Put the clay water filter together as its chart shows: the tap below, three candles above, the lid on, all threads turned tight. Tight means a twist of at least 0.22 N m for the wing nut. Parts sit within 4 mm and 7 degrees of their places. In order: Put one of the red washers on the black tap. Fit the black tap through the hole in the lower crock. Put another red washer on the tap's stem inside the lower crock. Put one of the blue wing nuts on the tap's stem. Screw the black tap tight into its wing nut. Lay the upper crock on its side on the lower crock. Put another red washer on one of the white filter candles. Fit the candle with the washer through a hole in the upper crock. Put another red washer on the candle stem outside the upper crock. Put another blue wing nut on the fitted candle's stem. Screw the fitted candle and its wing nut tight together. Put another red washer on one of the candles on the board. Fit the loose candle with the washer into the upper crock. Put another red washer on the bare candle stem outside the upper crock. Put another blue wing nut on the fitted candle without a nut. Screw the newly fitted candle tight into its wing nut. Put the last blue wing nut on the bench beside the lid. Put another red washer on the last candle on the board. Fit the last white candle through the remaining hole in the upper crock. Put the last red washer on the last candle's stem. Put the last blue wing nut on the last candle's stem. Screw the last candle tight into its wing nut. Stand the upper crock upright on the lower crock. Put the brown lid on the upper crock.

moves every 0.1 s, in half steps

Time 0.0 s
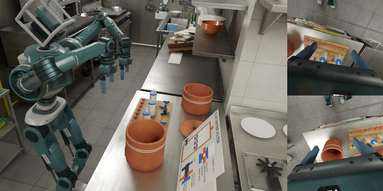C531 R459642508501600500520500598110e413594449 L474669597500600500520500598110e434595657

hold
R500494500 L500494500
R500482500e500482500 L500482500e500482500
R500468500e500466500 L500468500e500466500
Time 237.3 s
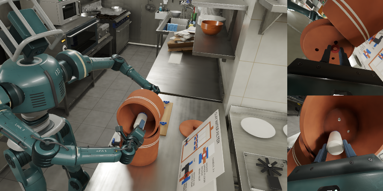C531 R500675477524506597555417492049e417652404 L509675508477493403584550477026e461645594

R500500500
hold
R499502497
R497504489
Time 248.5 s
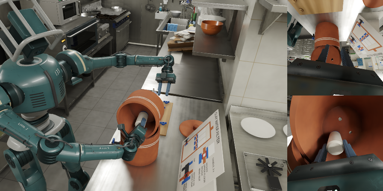C531 R502677483523506597555417492049e419654409 L534672540483571432585475453038e469639588

L530596536552550451500
L514616524551554456500
L506624517552556463500
L503620515549556471500
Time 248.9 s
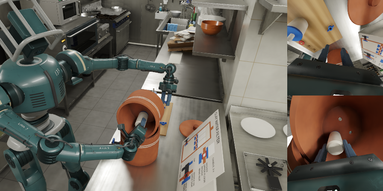C531 R502677483523506597555417492049e419654410 L539695546492595469550477417038e471642585

L502608513548552477500
L502584513539542485500
L502556508527528490500
L501528505515514495500
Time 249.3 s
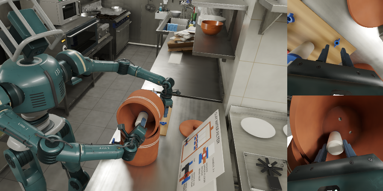C531 R502677483523506597555417492049e419654410 L540713548499600498519498402038e472647581

hold
hold
hold
hold
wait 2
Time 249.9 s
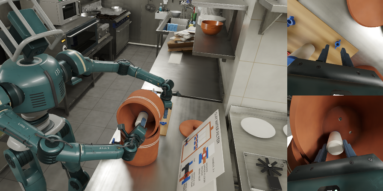C531 R502677483523506597555417492049e419654409 L540714548500600500517500401038e472647581

L499516495500504500500
L498534487500506500500
L499548486500508500500
L499550490500506500500
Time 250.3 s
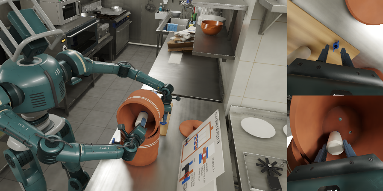C531 R502677483523506597555417492049e419654409 L540721546500600500513500401038e473650579

L499542495500504500500
L498532499
L500516500
L500506500
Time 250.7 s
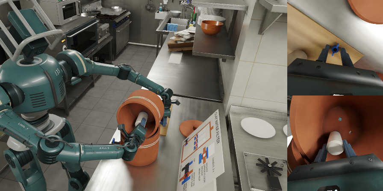C531 R502677483523506597555417492049e419654410 L539728546500600500512500401038e473653577

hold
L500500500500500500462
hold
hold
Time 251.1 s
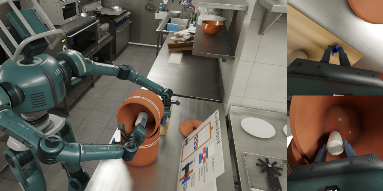C531 R502677483523506597555417492049e419654410 L539728546500600500512500401022e473653577

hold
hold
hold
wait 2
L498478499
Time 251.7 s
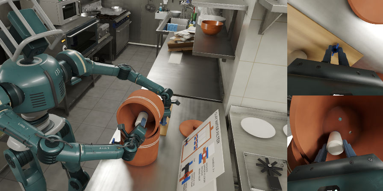C531 R502677483523506597555417492049e419654409 L539727546500600500512500401020e473653577

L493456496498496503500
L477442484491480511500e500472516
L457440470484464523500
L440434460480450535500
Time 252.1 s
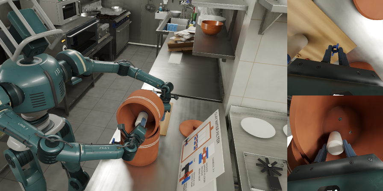C531 R502677483523506597555417492049e419654410 L533715541489599491530495405021e473648580

L429430451476438544500
L425428449480432551500
L427428450482432554500
L435430453485432558500
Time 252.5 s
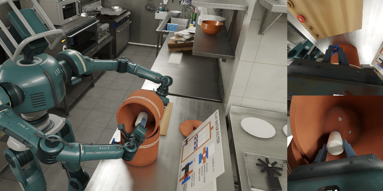C531 R502677483523506597555417492049e419654410 L518700531464587466572503431020e471645584

L443434455487434562500
L451438457490436564500
L460440461493438568500
L471446467493442568500
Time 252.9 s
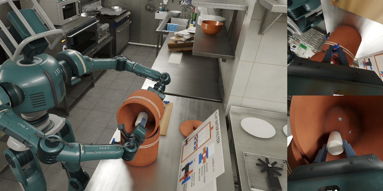C531 R502677483523506597555417492049e419654410 L508687522450562440586539468020e468644588

L479452469494444570500
L489460475495446571500
L498466480494448573500
L510474487492450574500
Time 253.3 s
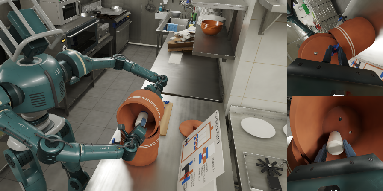C531 R502677483523506597555417492049e419654410 L506678518452532418560580496020e465643591

L518482492491454576500
L527492502488458576500
L531500507487462574500
L530508504487468562500
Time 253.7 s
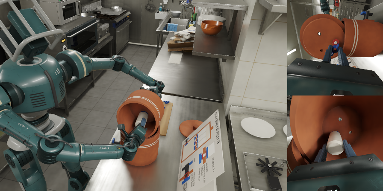C531 R502677483523506597555417492049e419654410 L511677518467505406516599500020e463645592

L522512494490478545500
L507508476493488524500
L497502466497494510500
L495498474
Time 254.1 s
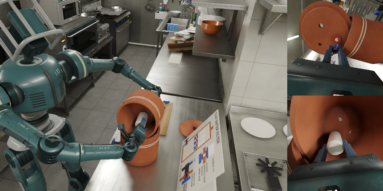C531 R502677483523506597555417492049e419654410 L513679513478493403493600494020e462648592

hold
hold
L500500500
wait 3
L486500496
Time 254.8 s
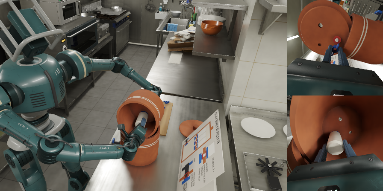C531 R502677483523506597555417492049e419654410 L513678513478493403493600494020e462648592

L474500494
L473500491
L476498490
L485498494
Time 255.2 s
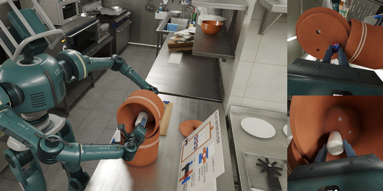C531 R502677483523506597555417492049e419654410 L507678511478493403493600494020e461646594

L494500499
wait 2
L499500497
L500500493
L499498490
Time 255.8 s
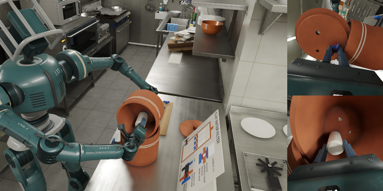C531 R502677483523506597555417492049e419654410 L507678510478493403493600495020e461646594

L499498490
L496500491
L496500491
L496500491
